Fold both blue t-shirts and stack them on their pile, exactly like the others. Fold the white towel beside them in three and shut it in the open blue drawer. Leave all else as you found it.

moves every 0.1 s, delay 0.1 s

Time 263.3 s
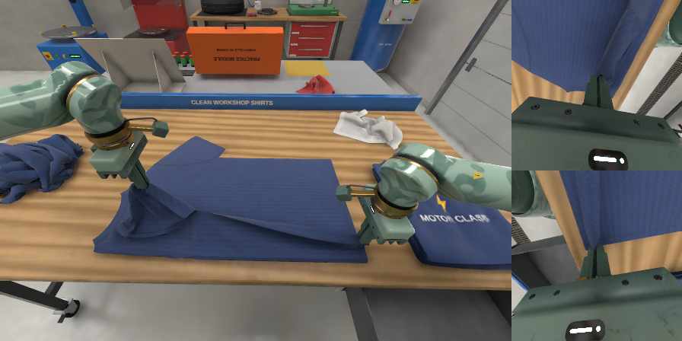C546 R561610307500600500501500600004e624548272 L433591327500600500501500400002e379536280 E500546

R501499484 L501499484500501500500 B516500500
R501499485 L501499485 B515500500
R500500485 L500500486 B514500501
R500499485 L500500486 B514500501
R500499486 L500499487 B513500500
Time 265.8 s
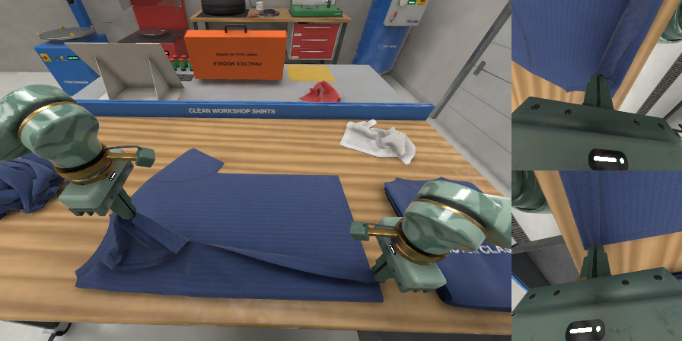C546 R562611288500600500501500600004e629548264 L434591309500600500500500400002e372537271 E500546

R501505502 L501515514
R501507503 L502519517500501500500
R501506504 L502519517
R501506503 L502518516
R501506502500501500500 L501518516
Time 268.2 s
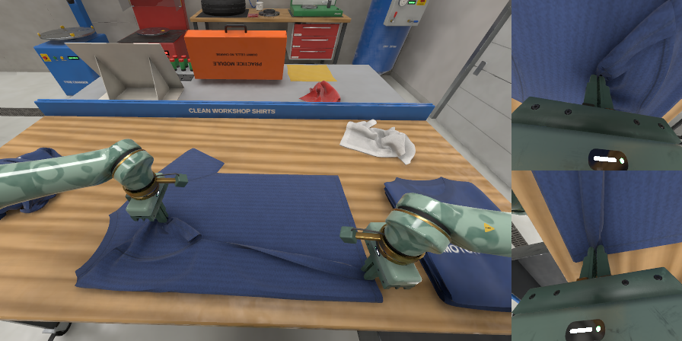C546 R562622293500600500501500600004e628553265 L435625326500600500499500400002e381552281 E500546

R500494495 L499475484500501499500
R500494495 L498475483
R500493495499500500500 L498476481498500500500
R500493493497500500500 L499477478496500500500
R500494493496500500500 L499477477495500500500
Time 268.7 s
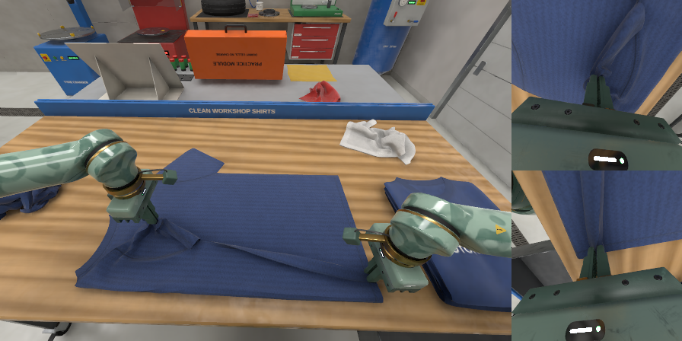C546 R562620290500600499501501600004e628552264 L434613317501600500498500400002e375546276 E500546

R500494493496500500500 L499477477495500500500
R500493493496500500500 L498477476496500500500
R500493493496500500500 L498478476496500501500
R500494492495500500500 L498481473495500501500
R500495491494500500500 L499484470494500500500
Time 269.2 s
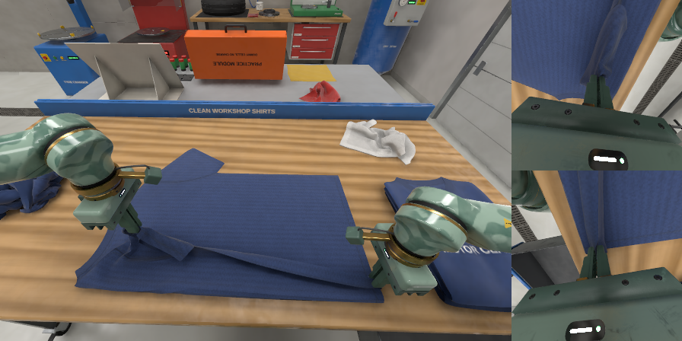C546 R562616287500600492501508600004e629551264 L433600305500600493498493400002e372541271 E500546

R500495491494500500500 L499485468493500500500
R500495492494500500500 L498488472494500500500
R500499498 L499500492496500500500
R500504505 L500512514
R500506507 L501518525
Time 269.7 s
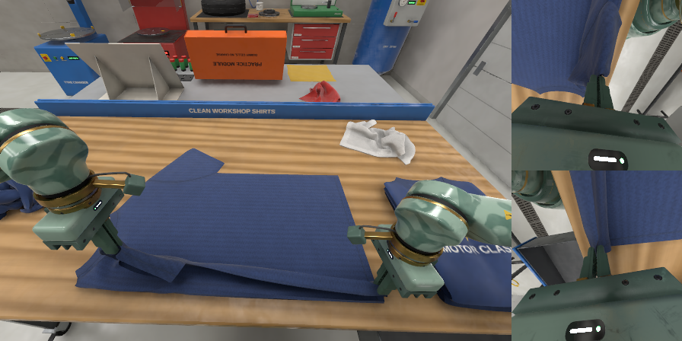C546 R562614283500599483501517598004e628550265 L433595293500599483498483401002e369539267 E500546

R500506507 L501518526
R500505505 L500518522
R500505503 L500519517
R500505503 L500520515
R500505503 L500520515
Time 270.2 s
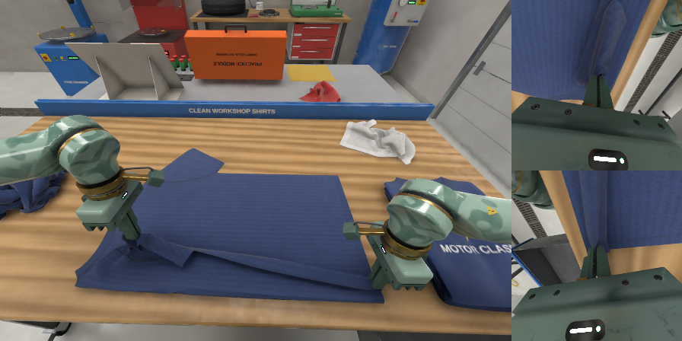C546 R562617286500598483501517598004e627552267 L433605304500598482499482402002e373543273 E500546

R500505503 L500519515
R500505503 L501520515
R500506503 L501522512
R500506502 L500525509
R500506502 L500525509
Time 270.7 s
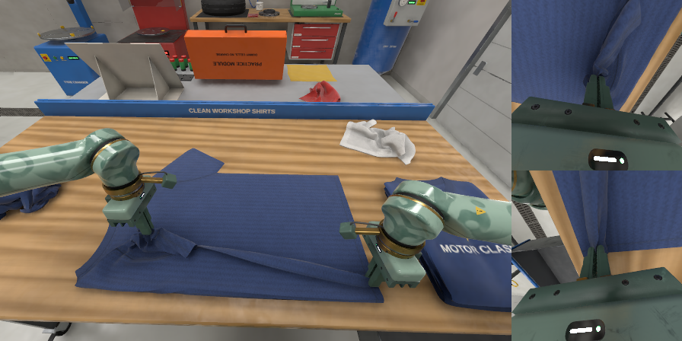C546 R562621288500598483501517598004e627553267 L433616312500598482498482402002e377548278 E500546

R500505501 L500523508
R500503501 L500515505
hold
hold
hold
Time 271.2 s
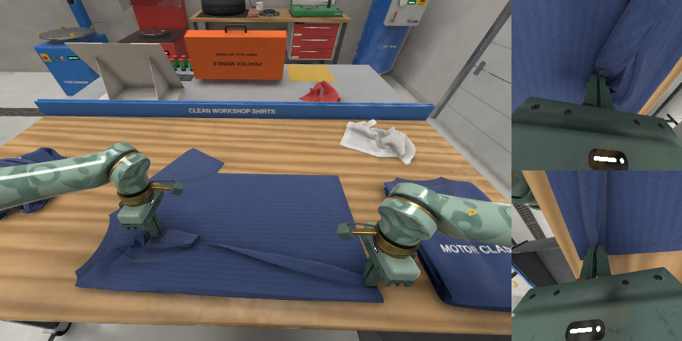C546 R562623289500598483501517598004e626554268 L433626315500598483498483402002e380552280 E500546

hold
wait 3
R501497498 L500490497
R501494497 L500479495
R500492497 L501473493
R500492497 L501472493
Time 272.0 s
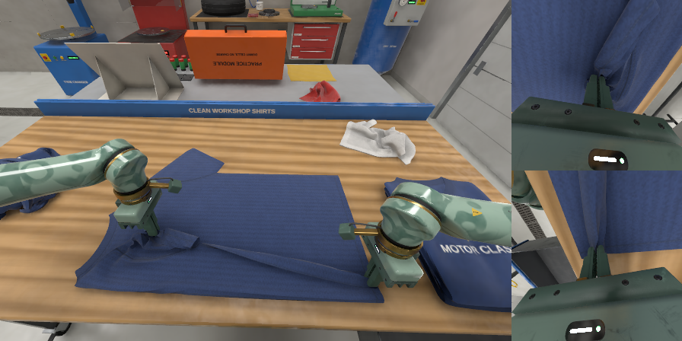C546 R563621288500598483501517598004e627553267 L433622314500599483498483401002e378550279 E500546

R500492497 L500473493
R500492497 L500474493
R500492497 L501474493
R500493497 L501475494
R500496498 L500485496
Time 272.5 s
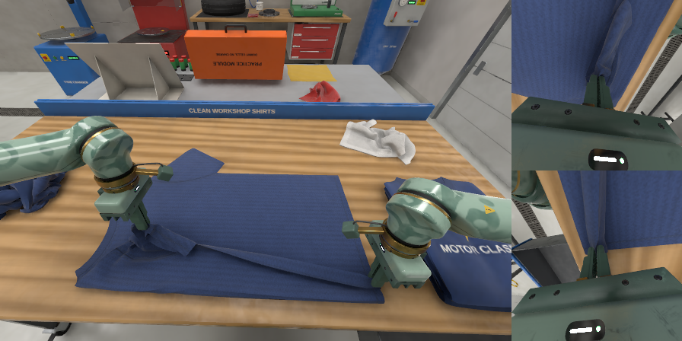C546 R563617287500599483501517599004e627552267 L433607311500599483498483401002e376544277 E500546

L500495498
hold
hold
hold
R500499499
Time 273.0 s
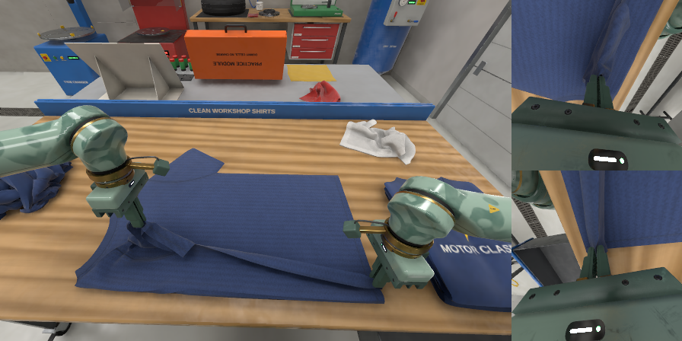C546 R562616287500598483501517598004e627551266 L433603310500599483499483402002e375542277 E500546

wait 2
L500499500
R500500501 L500499501 B499500500
R500500503 L500499503 B497500500
R500500504 L500500504 B496500500
R500499505 L500500505 B494500500
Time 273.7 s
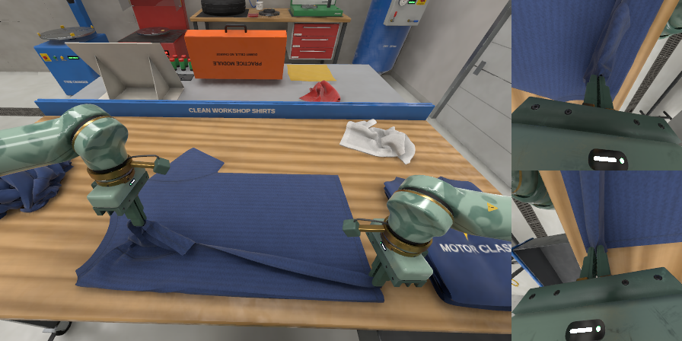C546 R562616287500598482501518598004e627551267 L433603311500598483498483402002e376542277 E500546

R500499508 L499500508 B492500499
R500500510 L499499509 B491500499
R500500511 L500499510 B489500499
R500500513 L500499512 B488500500
R499499513 L499499512 B487500500
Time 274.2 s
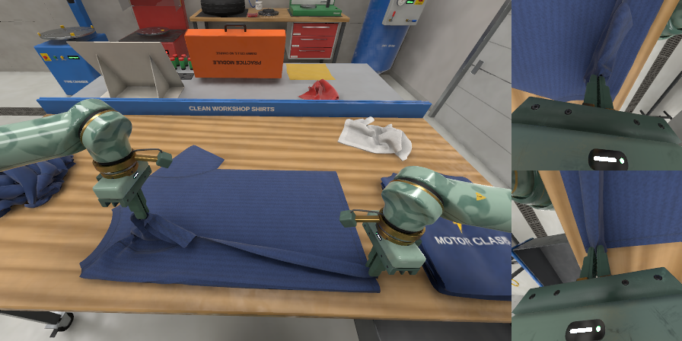C546 R562616293500598482501518598004e626551270 L433603316500598482499482402002e377542280 E500546

R499500514 L499500513 B486500499
R499500515 L500500515 B485500499
R500500516 L500499515 B484500499
R500500516 L499499515 B484500499
R499500516 L499499516500499500500 B484500499
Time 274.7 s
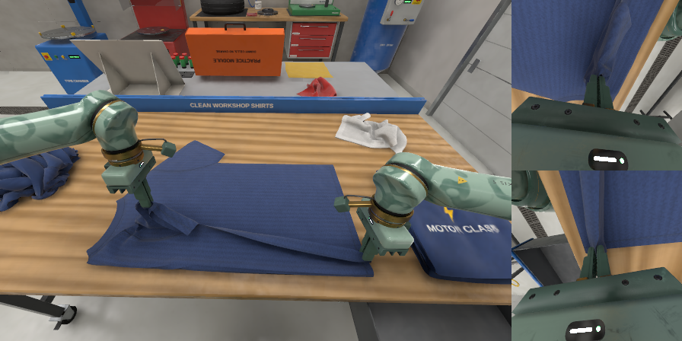C546 R562616301500598482501518598004e623551274 L433603324500598482499482402002e381541284 E500546

R499499517 L500499516 B484500499
R500500517 L499500516 B484500499
R500500516 L499500515 B484500499
R499500515 L499499515 B484500499
R499500515501499500500 L500499514 B485500499
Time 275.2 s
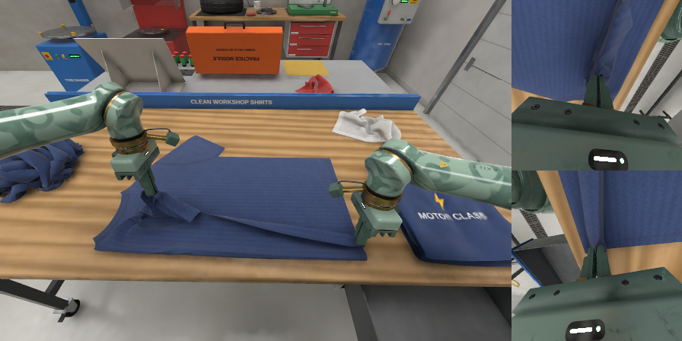C546 R562616310500598482501518598004e620551279 L432603333500598482499482402002e385541288 E500546

R500500514 L500499513 B486500499
R500499513 L500500512 B487500500
R499499511 L499500511 B488500500
R499500510 L499499510 B490500499
R500500509 L499499508 B492500499
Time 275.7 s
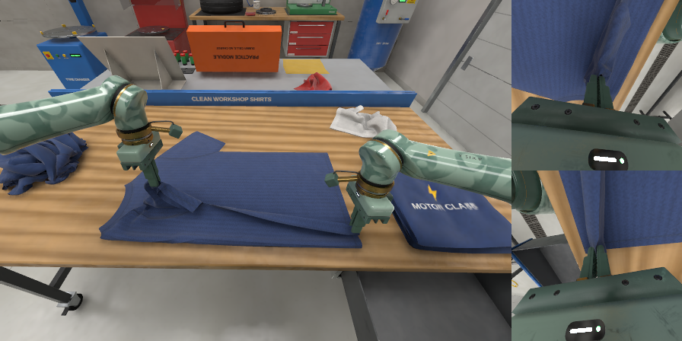C546 R561616317500599483500517599004e617551282 L432603340500598482499482402002e389540292 E500546

R500500507 L500500507 B493500500
R500500505 L500500505 B494500500
R500499503 L500499503 B496500500
R500499502
L500500501
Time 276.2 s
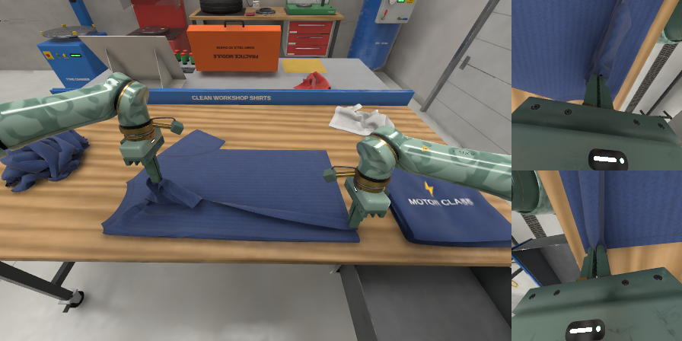C546 R562616321500599483500517599004e616551283 L432603343500598483499483402002e392540293 E500546

hold
hold
hold
hold
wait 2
R500497494 L500492487499500500500
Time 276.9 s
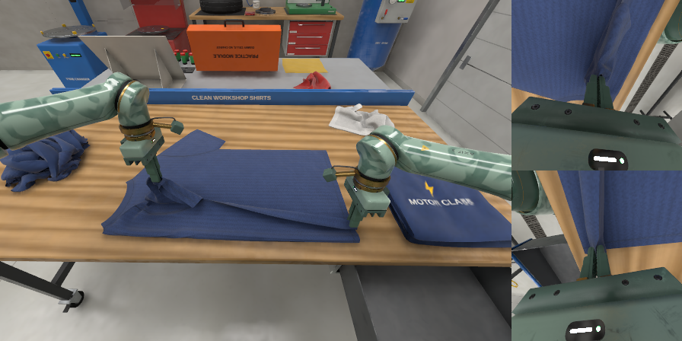C546 R561616321500599483500517599004e615551283 L432603343500598483499483402002e392540293 E500546

R500495490 L500485474498500500500
R500494487 L500481468497500500500
R500494487 L501482468496500500500
R500495488499500500500 L501482469496500500500
R500495488 L501482469496500500500
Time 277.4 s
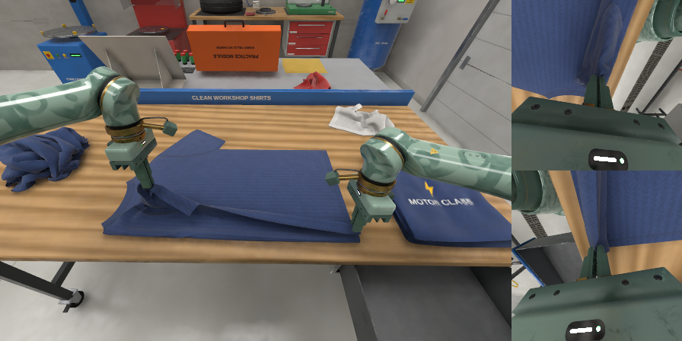C546 R561614316500599483500517599004e618550281 L432596331500598480499480402002e385537288 E500546

R499494488 L501482468496500500500
R500494488 L501483467496500500500
R500496487 L501488465496499500500
R500498486 L501494462496500500500
R500498486 L500497461495500500500
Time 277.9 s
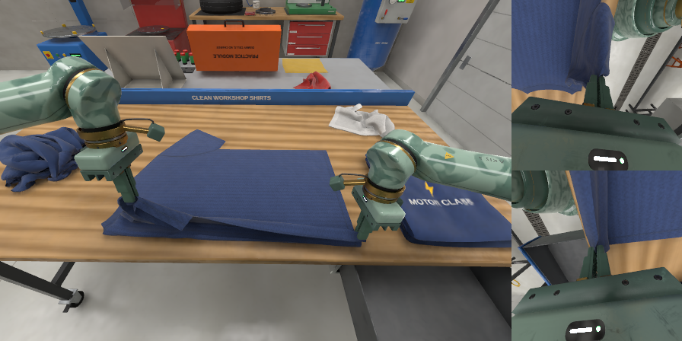C546 R561612310500599483500517599004e620549278 L433588314500597474500474403002e379534280 E500546

R500498486 L500498461495500500500
R500498486 L501498461495500500500
R500499486 L501499461496500500500
R500500487 L501503464496500500500
R500502488 L500508468495500500500
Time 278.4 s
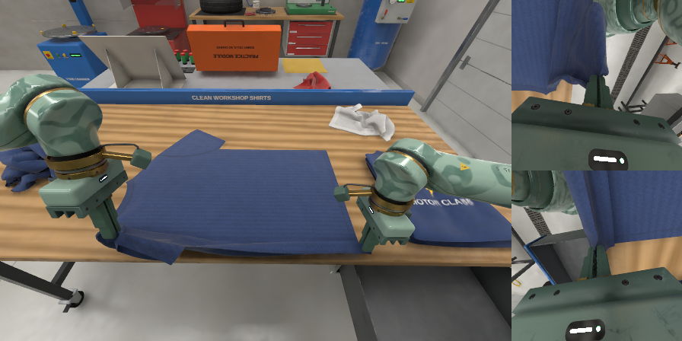C546 R561611302500599483500517599004e623549275 L433587294500594467500467406002e372535272 E500546

R500503489 L500511471495500500500
R500503489 L500512472495500500500
R500503489 L500511471496500500500
R500503490 L500510472496500500500
R500501493 L500506483
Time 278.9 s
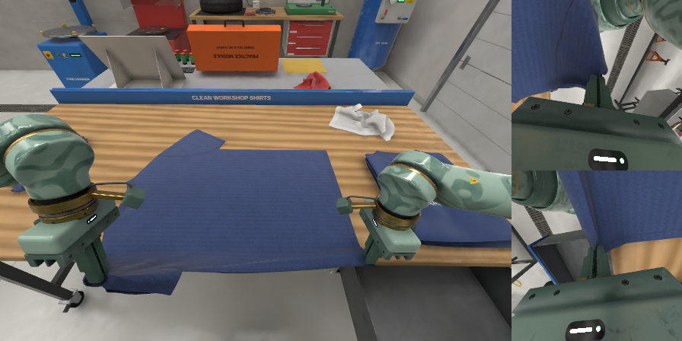C546 R561613296500599483500517599004e624550272 L433593277500592460500460408002e369539266 E500546

hold
hold
hold
hold
hold
hold
